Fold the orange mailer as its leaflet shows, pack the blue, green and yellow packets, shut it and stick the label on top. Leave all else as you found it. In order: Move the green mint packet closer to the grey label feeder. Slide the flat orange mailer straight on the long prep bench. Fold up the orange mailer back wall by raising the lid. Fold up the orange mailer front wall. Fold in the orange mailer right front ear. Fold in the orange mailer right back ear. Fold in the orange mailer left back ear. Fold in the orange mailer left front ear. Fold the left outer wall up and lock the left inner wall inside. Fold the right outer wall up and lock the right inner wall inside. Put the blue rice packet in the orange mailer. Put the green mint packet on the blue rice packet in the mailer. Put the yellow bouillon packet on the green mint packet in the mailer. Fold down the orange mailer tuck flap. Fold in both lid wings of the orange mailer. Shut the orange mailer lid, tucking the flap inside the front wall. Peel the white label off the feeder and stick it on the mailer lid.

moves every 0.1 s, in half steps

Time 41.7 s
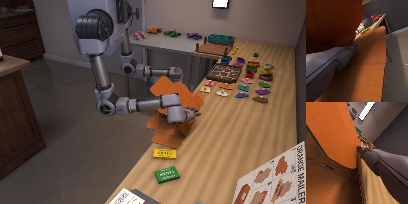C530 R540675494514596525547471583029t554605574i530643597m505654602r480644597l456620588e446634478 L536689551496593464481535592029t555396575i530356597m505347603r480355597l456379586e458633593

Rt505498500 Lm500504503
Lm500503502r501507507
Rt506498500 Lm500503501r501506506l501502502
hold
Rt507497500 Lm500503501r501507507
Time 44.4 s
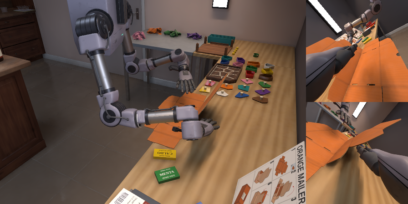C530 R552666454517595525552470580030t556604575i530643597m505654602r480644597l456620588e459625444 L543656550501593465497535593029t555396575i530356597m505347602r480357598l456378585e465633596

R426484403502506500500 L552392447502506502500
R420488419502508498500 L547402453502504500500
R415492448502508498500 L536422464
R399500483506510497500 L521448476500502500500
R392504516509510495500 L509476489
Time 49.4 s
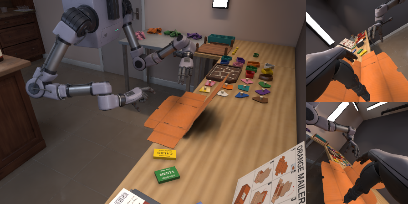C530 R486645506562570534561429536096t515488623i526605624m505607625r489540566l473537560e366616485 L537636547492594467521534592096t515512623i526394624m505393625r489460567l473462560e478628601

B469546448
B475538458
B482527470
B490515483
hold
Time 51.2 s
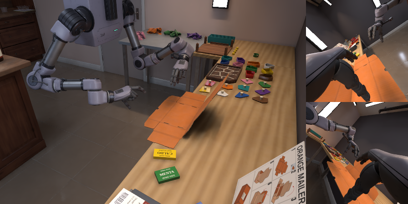C530 R475651516566570527564429528096t515488623i526605624m505607625r489540566l473537560e351620514 L531642550488594468532534588096t515512623i526394624m505393625r489460567l473462560e478632614

R500556500e503548503 L500556500e496546501
R500546500e500544500 L500546500e498544500
R500544500e500544500 L500544500e500544500
R500540500e500542498 L500538500e500542500
R500540500e500542498 L500538500e500542500
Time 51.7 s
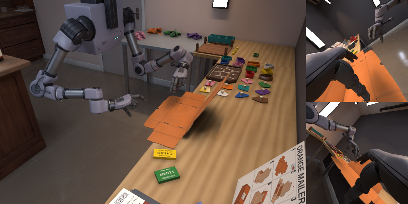C530 R475663516566570527564429528096t515488623i526605624m505607625r489540566l473537560e352631514 L531654551488594467532535588096t515512623i526394624m505393625r489460567l473462560e477644614

R500530500e497540495 L500530500e504542499
hold
L500502500
hold
hold
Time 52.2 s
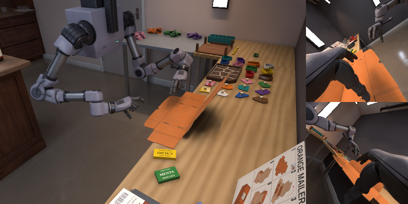C530 R475666516566570527564429528096t515488623i526605624m505607625r489540566l473537560e351636514 L531656551488594468532535588096t515512623i526394624m505393625r489460567l473462560e478649614

hold
hold
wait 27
R501506504t500508502i499492502m500496500 L502502493t500493502i499507502m500504500
R502514510501500498500t500512502i499489502m500493500 L505502486t500490502i499510502m500507500
R504526517503502495500t500514501i499487501m500490500 L511504477t500487501i499512501m500510500
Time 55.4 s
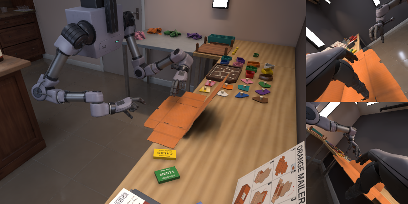C530 R475667518567569527564428528087t515497625i525596626m505602625r489540566l473537560e352637516 L531657549488594467532535588090t515505624i525402626m505399625r489460567l473462560e478649613

R508534525502504493500t500511500i499489500m500489500 L517506469t500490500i499511500m500511500
R509540529502504493500t499509500i499491500m500489500 L520508462500502500500t500493500i499509499m500511500
R510542533502502493500t499509500i499491500m500489500 L521506460i499509500m500511500
R509544531504502493500t500510500i499490500m500489500 L521508458t500499498i499509500m500511500
R509542531504502493500t500504500i500496500m500489500 L521508458t500495499i500505500m500511500
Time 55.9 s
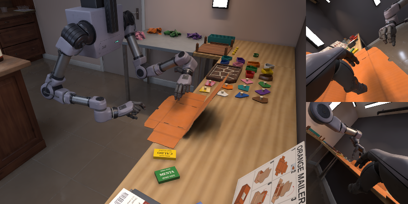C530 R478678525572564527560423524055t515512625i524580626m505584625r489540566l473537560e357642529 L536659539488594468533535588063t515496625i524418626m505416625r489460567l473462560e481645604

R509542531504504493500t500503500i500497500m500495500 L521508458t500492500i500504500m500505500
R509542531502502493500t500502500i500498500m500496500 L521506460500502498500t500490500i500504500m500504500
R509542531502502493500t500503500m500498500 L521506460t500496500m500503499r500500499
R509542531504502493500t500500499 L521508458t500486499i499509499m500509498r500500497l500500498
R509542529505504495500t500505499i500496499m500496499r500500499l500500498 L519508460t500499500i500501500m500501500r500500499l500500499
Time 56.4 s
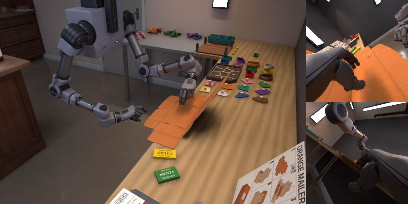C530 R481688533577558527555419520049t515514624i523578626m505578625r489540566l473537560e363645539 L541661528488594468534535588041t515482624i523426625m505426624r489460565l473462559e486640596

R510538526503502495500t500501500i500499500m500499500r500499500l500500499 L518510465502500500500t500498500i500500499m500500501l500500501
R518526514501502496500r500499500 L514514474t500503500i500496500m500496501r500500501l500500501
R524516505501500498500l500500501 L508518482r500500501
R529504491i500501500m500501500r500501500 L504522491
R532498486 L501526498
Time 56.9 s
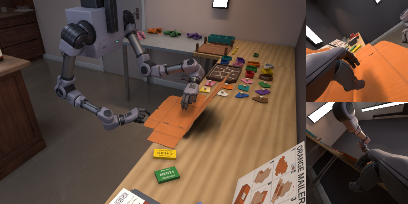C530 R486693535578556527553417518047t515516625i523578626m505577625r489540566l473537560e370648541 L544665523488594469534534588046t515484624i523422625m505422625r489460566l473462559e489636592

R533494482500500500500 L500528500
R533494484 L500528502
R533494484 L500526500
R529494485 L500524500
R524494488 L500518500
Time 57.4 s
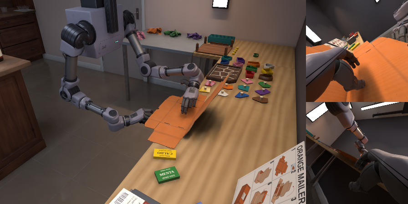C530 R494691531578556527553417518047t515516625i523578626m505577625r489540566l473537560e377651539 L544672523488594468534534588045t515483624i523422625m505422625r489460566l473462559e489637593

R515498492 L500512500
L496512501t500502501
Lt500503501
Rm500502500 Lt501505501
hold
R502498500 Lt502506501
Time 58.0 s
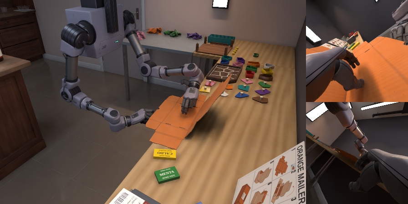C530 R496691530579556527553417518047t515516625i523578626m505576625r489540566l473537560e378651538 L545672523489594469534533588043t514481624i523422625m505422625r489460566l473462559e489637593

R503492495m500503501 Lt502507501
R504480493500498500500 Lt502508501
R507464488499494502500
R511450485499490504500m500503500 L494512501499500502500t503509501
R515440484498488507500m500504500
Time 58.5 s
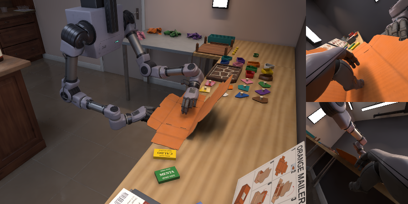C530 R497684528576557530553418521046t515515625i523578626m505575625r489540566l473537560e378651537 L545672523489594468534534588044t513481624i523422625m505422625r489460566l473462559e489637593

R521434483498486509500m500505500 L495512503t504510501
R526438481495484514500m500506500
R534444477492484518500 Lt504511501
R542450471487482524500m500506500
R548458468484482528500 Lt505511501
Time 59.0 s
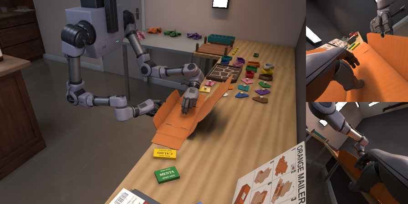C530 R505671522562570536560428535049t515516625i523578626m505581625r489540566l473537559e388653533 L545672523489594468534534588044t514482624i523422625m505422625r489460566l473462559e489637593

R550468461481482531500m500501501 Lt505512501
R550478461479482532500m500497500
R550492459477480532500
R546502462477480532500m500497500 Lt504512501
R532506472481486525500m500498500
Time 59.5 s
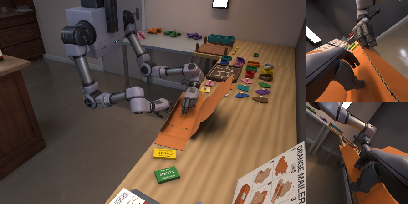C530 R516668512536589529568454557048t515515625i523578626m505578625r489540566l473537560e415653524 L545671523489594468534534588046t515483625i523422625m505422625r489460566l473462559e489637593

R519506485487492515500
R501506496495500505500
R487502507505506495500 Lt503512500
R465500525514514482500
R448502539524520470500
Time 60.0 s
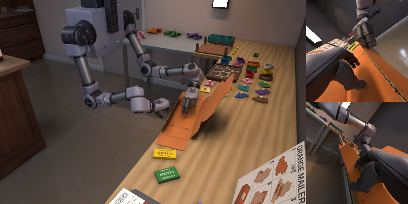C530 R514668514541586530568449553046t515515625i523578626m505576625r489540566l473537560e415654525 L545671522489594468534534588047t516485625i523422625m505422625r489460566l473462559e489637593

R429510546526522465500
R421516540526522465500
R419510513526518479500m500501501 Lt502511499
R423500488526516498500m500501500
R433486471535514516500
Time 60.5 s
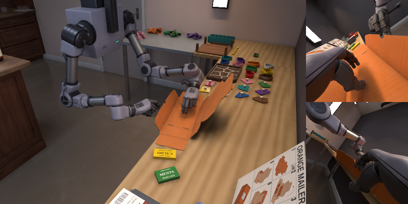C530 R496668518560570539565429527047t515515625i523578626m505577625r489540566l473537560e382652525 L545671523489594468534534588048t516485624i523422625m505422625r489460566l473462559e490637593

R449480467544514529500
R461478466552516537500
R467482465554518538500 Lt501509501
R469488464556518538500
R471496464556520538500 Lt500509501
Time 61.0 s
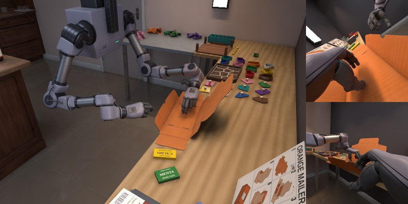C530 R487664509546563563586451487047t515515625i523578626m505578625r489540566l473537560e368645509 L545671523489594468534534588048t516485624i523422625m505422625r489460566l473462559e489637593

R474502461556522538500 Lt500509501
R476506461558522537500 Lt500508501
R478514462556522536500 L495514503
R481520463551522531500
R485520471539518524500 Lt499508501
